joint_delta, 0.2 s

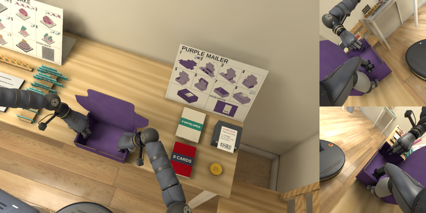R joints 39 35 -54 89 78 -72 -61, 475 -122 37, 1 -7 -100, -12 99 -7, 5, tips 16 35 124, 23 56 124, 6 54 123, -10 44 55, -22 42 51. L joints 85 35 -125 86 -38 33 95, 481 106 45, 0 -4 -100, 12 99 -4, 22, tips 16 -32 123, 24 -71 125, 6 -69 125, -10 -40 61, -21 -40 55. Torso joints 784. Base. Camera 130 -278 1265, 44 6 -89, 31 -95 9

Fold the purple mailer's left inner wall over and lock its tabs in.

R497499500492503502494495t501512496i499494498m500495497r500500501l501500500 L553444431514453467598499t500500500i500501500m500501500r500500500l501500501
